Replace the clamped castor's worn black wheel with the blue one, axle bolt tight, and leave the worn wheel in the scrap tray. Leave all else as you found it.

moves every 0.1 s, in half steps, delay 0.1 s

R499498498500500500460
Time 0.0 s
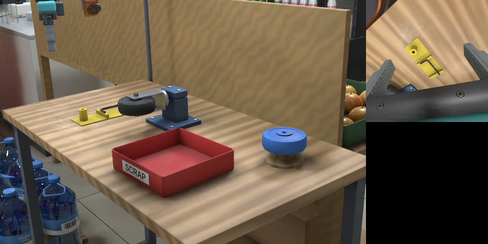C520 R403567608500600500477500597110

R500500500501492502460
R505506502502480504460
R511514506505456507460
R522526511506428510460
R529534514508404514473
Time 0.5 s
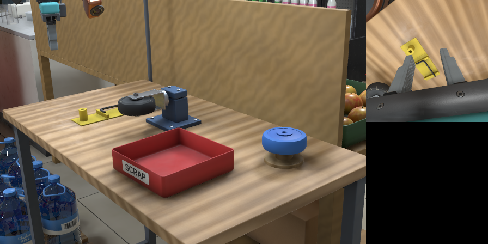C520 R404569609498600501465498594030

R535540516509388516500
R535544518509380518500
R537544517512376519500
R537546517510374520500
R539544516510372520500
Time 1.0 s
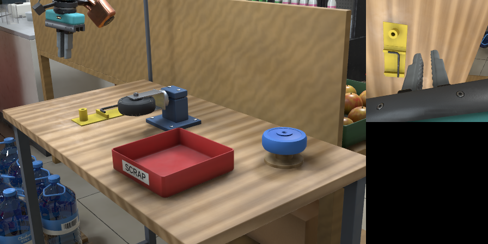C520 R411577613486599500412487545014

R541544516508372520500
R541544516506372519500
R544546512501374517500
R545546510493374516500
R547546509488374513500
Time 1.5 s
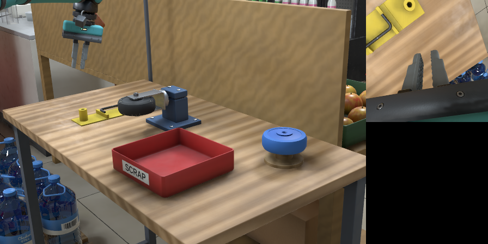C520 R419586616478597488410475465014

R548544511483372511500
R549544510480372510500
R552542511480372508500
R555542512479374506500
R555542514479374506500
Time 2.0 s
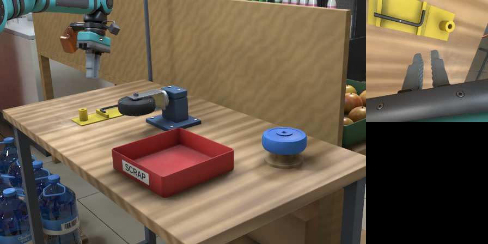C520 R428595618493593464467464413014

R554544515479376506500
R552546516479382506500
R549548508482398503500
R542552498486420502500
R530546490491446499500
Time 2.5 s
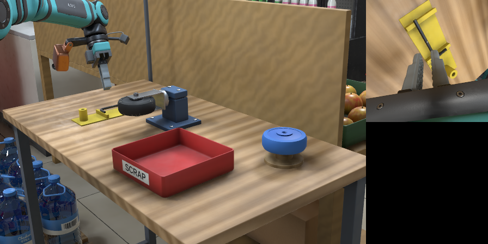C520 R439604621521588457536452420014

R521538487496468500500
R513524488497482499500
hold
R502504495
hold
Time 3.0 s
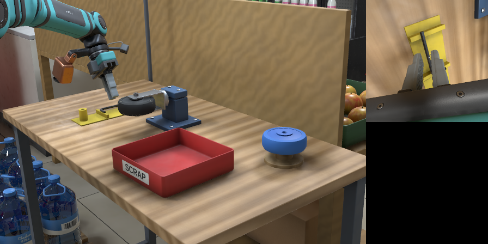C520 R442611619530586459551450430014

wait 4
R497496497
R497494497
hold
hold
R498496496
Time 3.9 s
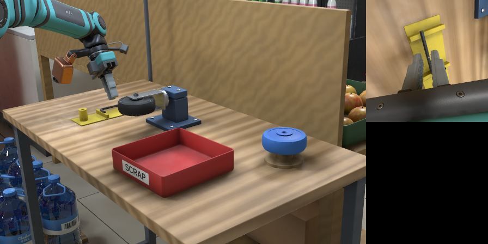C520 R442611619530586459551450430014

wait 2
R500502496
R502508495
R507516491
R508524488
R510526487501500502500
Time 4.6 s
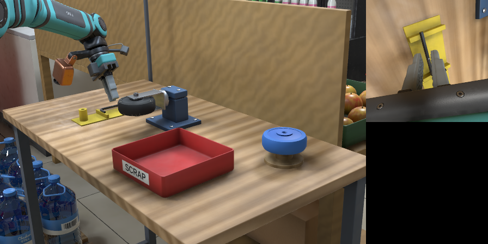C520 R443612618530586459551450430014

R509526485
R506520489
R504514490
hold
R500502496500500500486
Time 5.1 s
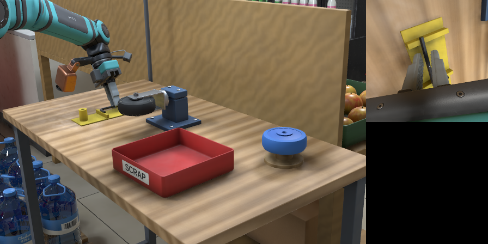C520 R444617616529587460552450430014

hold
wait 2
R499496498502502499500
R499486498504504498500
R501470497506506498500
R502448488511516495500
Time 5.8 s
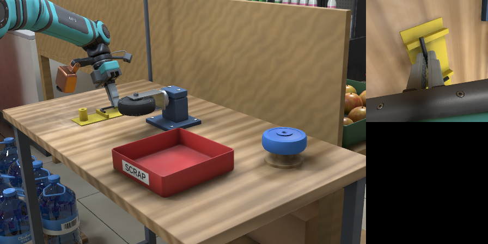C520 R445617616529587460551450430005

R506430478518526491500
R512422461527540487500
R518420445536552483500
R523424434541558483500
R526426427544562482500
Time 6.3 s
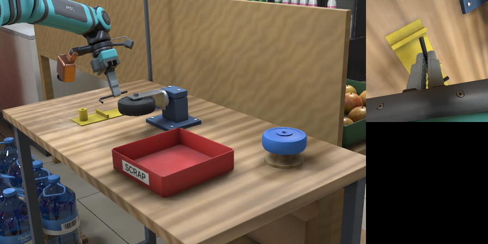C520 R446606612527590465534457416005

R528426426544562482500
R528426426544564480500
R530426425544564480500
R530428425546564479500
R531432422546564479500
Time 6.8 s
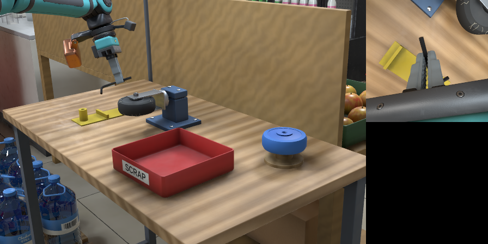C520 R452592599528594481492482402005

R530436421546564479500
R532442420546564479500
R533450417544564480500
R534458415544564480500
R535466412544564480500
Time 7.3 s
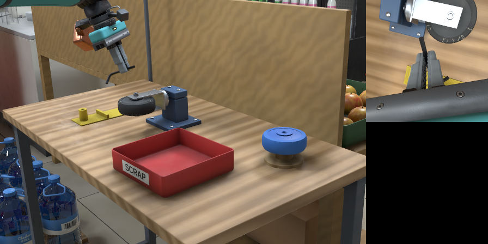C520 R458581584535593495451514414005

R537472411546564479500
R536474409546564479500
R536476409546564479500
R536476409544562480500
R532478415540558481500
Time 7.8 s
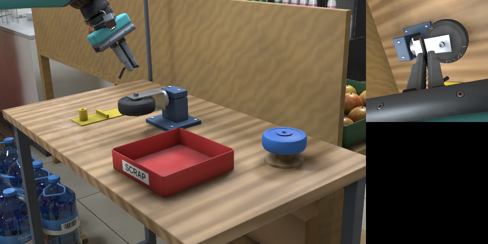C520 R465576568547588505425543450005

R530480425536552483500
R521484442527540487500
R515490457520528490500
R507492475510516494500
hold
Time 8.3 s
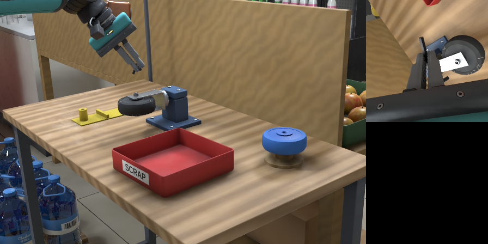C520 R471573554558582507419558487005

hold
R499498498
hold
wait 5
R496502500501502493500
R494508500502502484500
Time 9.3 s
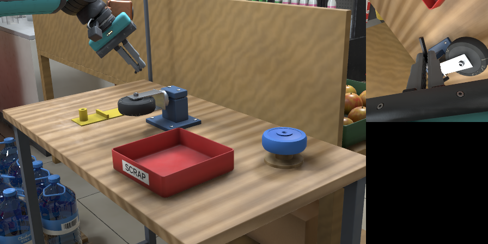C520 R471572553559581507420559491005

R490518502505502470500
R484526504506500456500
R483530505507500448500
R481534506506498446500
R483536505505498455500
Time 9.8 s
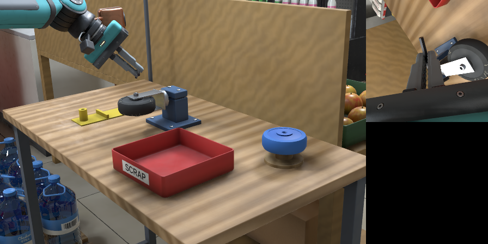C520 R470576553573568507433574494005

R484534504503498466500
R491530504
R494522502
R496514502
hold
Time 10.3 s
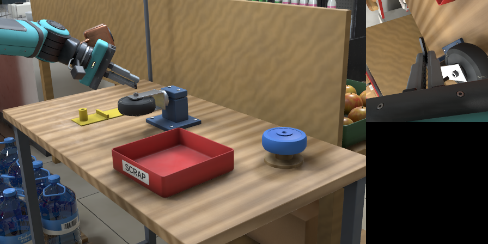C520 R468582554586550509450587495005

hold
hold
hold
R499502498500498500500
R499506498500494500500
R499508498
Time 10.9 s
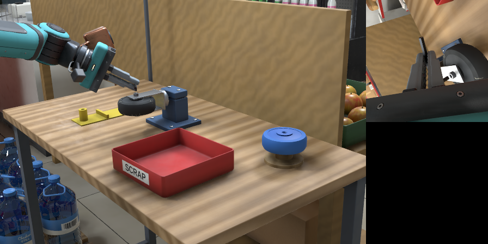C520 R468584554586550509450587495005

R497508499
R497506499
R498504501
R500502500
R501502502
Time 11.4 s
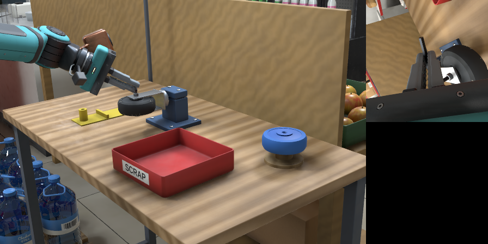C520 R468585554586550512451587494005

R502502504500500500500
hold
hold
R497500499
hold
hold
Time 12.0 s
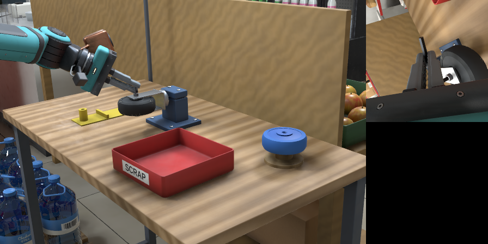C520 R468586554586550511451587494005

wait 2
R497500499
hold
R499502498
R500500500500498500500
R509500501500488500500
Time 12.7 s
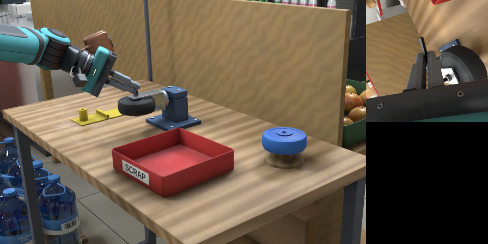C520 R468586554586550512451587494005

R518500501500478500500
R520500502500472500500
R519500503499472498500
R522500506499468498500
R523500508499464498500
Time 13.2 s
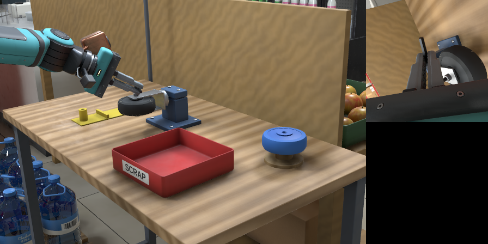C520 R470586555583550524451586487005

R521500509499464498500
R518500508499468498500
R516500508499472498500
R514500507499476498500
R514500507499478498500
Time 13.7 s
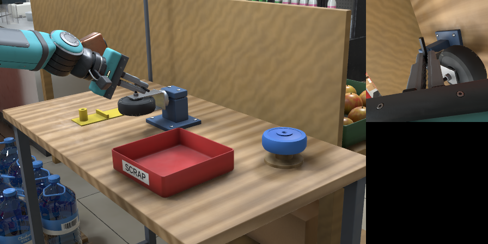C520 R473586556576550542455586477005

R511500506499482498500
R511500506499484498500
R509500505499486498500
R509500505499486498500
R509500505497486499500
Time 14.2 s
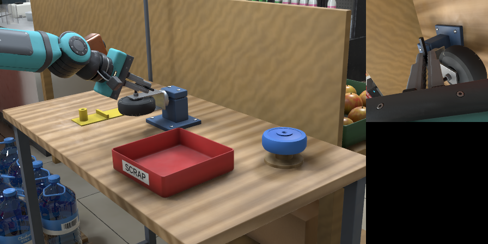C520 R474586557570550551459587472005

R509500505498486501500
R507500506498488501500
R506500504500488500500
R506500504499490498500
R504500505499488498500
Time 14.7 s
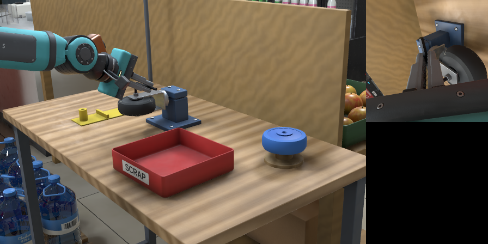C520 R475586558565550557461586468005

R504500505499490498500
R504500505499488498500
R503500503499490498500
R503500503499488498500
R503500503500488500500
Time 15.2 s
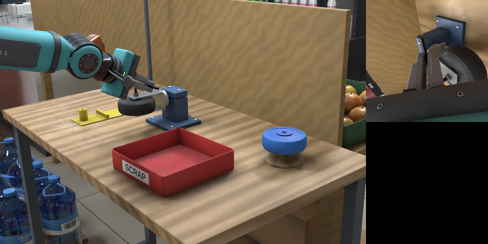C520 R476586559561550562464587465005

R504500505500488500500
R502500504500490500500
R502500504499492498500
hold
hold
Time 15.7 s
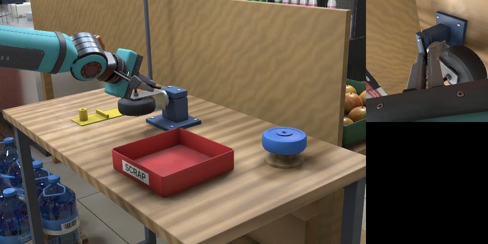C520 R476586560556550566467587463005

R500500500
hold
hold
R497500497500504500500
R496500495502508499500
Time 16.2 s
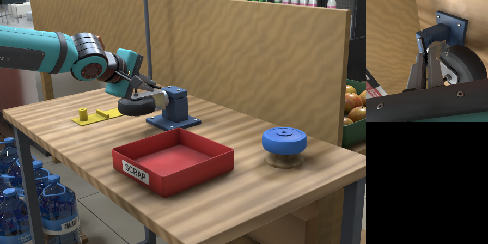C520 R476586560556550566467587462005

R495500493502512499500
R495498493504512498500
R496496495
R497492497
R497488499
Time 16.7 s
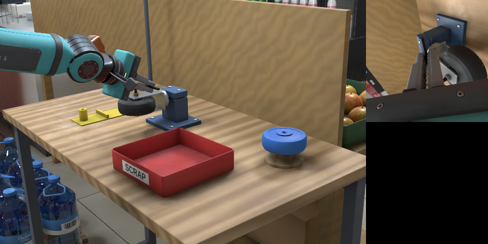C520 R476586559560548564465588466005

R497484499
R497478499498500501500
R496474502496498500500
R490470513486492502500
R480472530475484502500
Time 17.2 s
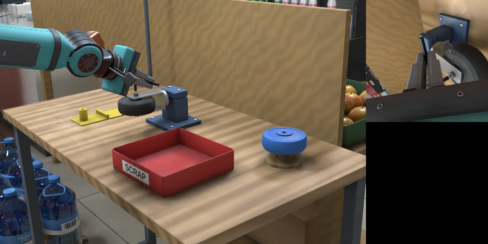C520 R476583559560549563465587465005

R469482552460474503500
R460494571450466503500
R452504584441462505500
R448508590438460506500
R448512590438458506500
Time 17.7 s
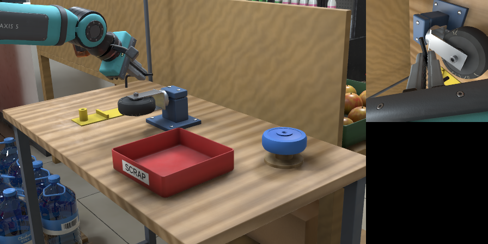C520 R470581570548567556473572437005

R448514588438458506500
R449518586438458506500
R448522584435458505500
R451530581435458505500
R454538577435458505500
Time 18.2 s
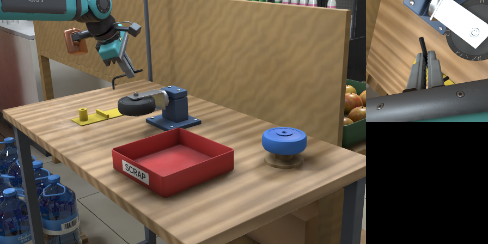C520 R460585587533588534493539408005

R455548575436458507500
R457554569436458507500
R459556569436458507500
R458556567438458506500
R461556568437458504500
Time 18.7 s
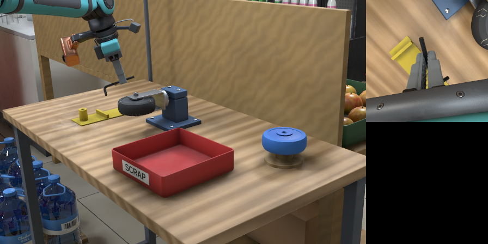C520 R452594601524597502519498402005

R460556566437460504500
R463556563439462503500
R467556557443464504500
R476556542454470504500
R484556528465476504500
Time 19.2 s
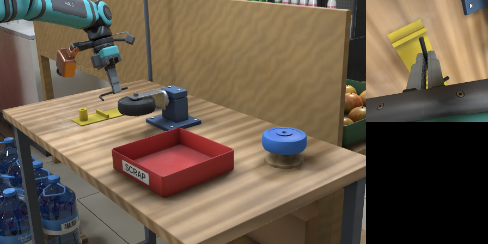C520 R446606614525592470544462418005

R490548513477484503500
R495536504486490502500
R497522499
hold
hold
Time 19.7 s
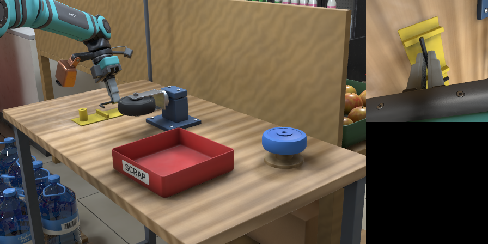C520 R444614616527588460551452429005

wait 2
R499500498
R499504498499500498500
R499508498
R497512499
R497512499
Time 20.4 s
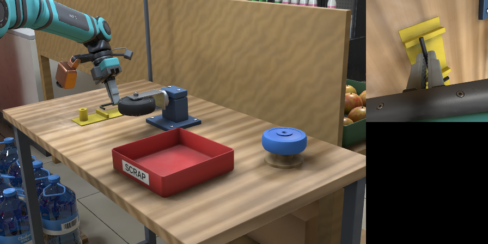C520 R444615616527587460551452429005

R499510498
hold
hold
hold
hold
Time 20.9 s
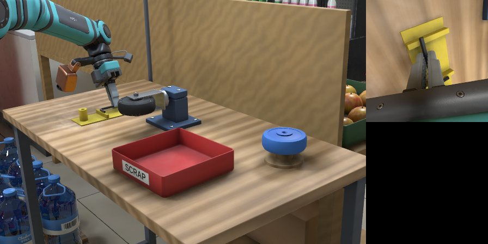C520 R444617616527587460551451429005

R498498496501498497510
R498498496501498497509
hold
R497498499500500500500
R496492502
R493482505
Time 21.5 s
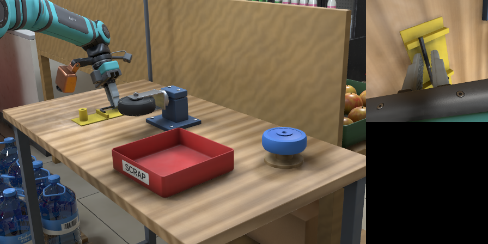C520 R444617616528587460551451430014

R493466503502510499508
R495450498505524496500
R499438483510546492500
R507432465514570486500
R513430452517588482500
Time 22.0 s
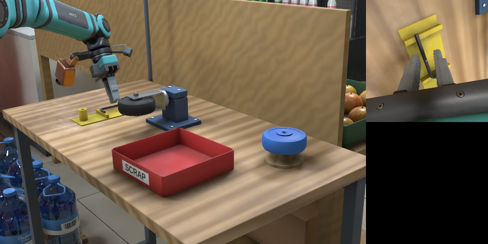C520 R444612616526588459544452424022

R515430442518598482500
R517432441518602482500
R519432440520602481500
R521436440520604481500
R520440438520604481500
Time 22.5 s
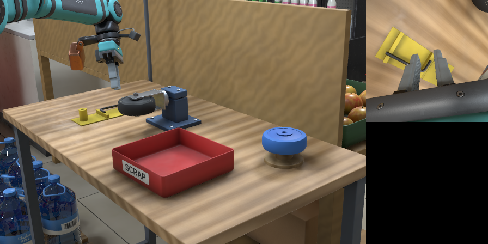C520 R447599607510590458485460410022

R524448436518604482500
R525456434518602482500
R528468430518602480500
R531476427520602479500
R534484424520604479500
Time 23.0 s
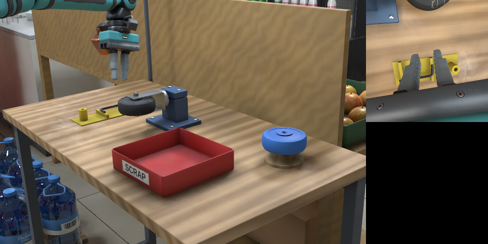C520 R451590595496595468426476437022

R535490421520604481500
R536494420520602481500
R536496420520602481500
R537496422520600479500
R537498427518596482500
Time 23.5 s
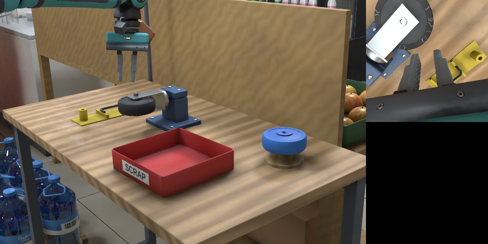C520 R458588581492599486400492497022

R532506435515584483500
R524514449512568487500
R516520465509548490500
R509526479506530493500
R504524490505518496500
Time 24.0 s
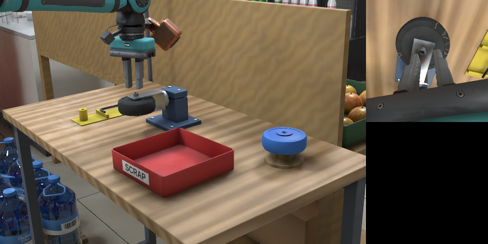C520 R464590570498600498412499548022

R500520496
R499512498
R499504498499502498500
hold
hold
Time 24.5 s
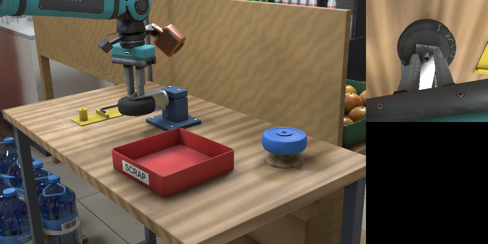C520 R465594569500600500416500555022

hold
R497500499
R497500497500500500478
hold
R498500496
hold
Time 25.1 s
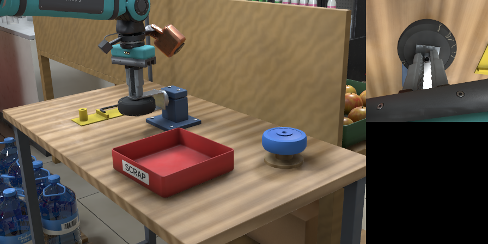C520 R465594568500600500417500555012

R498500496500496500500
R498500496500478500500
R498500496500452500500
R498498496500414500500
R498498496500382500500
R498498496501362502500
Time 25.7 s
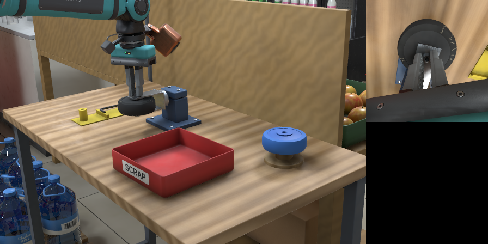C520 R465594568500600500408500538012

R498498496501352502500
R498498496501348502500
R498498496500346500500
R498498496500344500500
R498496496498344501500
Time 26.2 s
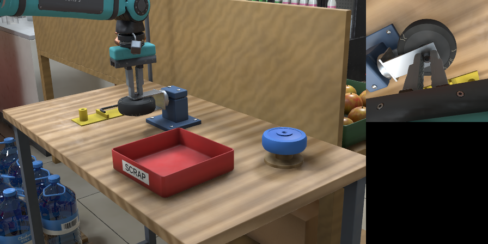C520 R465594568500600500415500448012

R499496498498344501500
R499496498498346501500
R499496498498346501500
R499496498498350501500
R499496498498368501500
